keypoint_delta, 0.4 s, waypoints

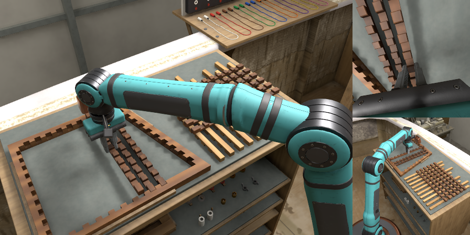R -218 726 668, 1 100 -1, -84 0 -55, 17. Camera 788, -1 67 74, 100 2 0

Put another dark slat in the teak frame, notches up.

R501505499486499491514499510
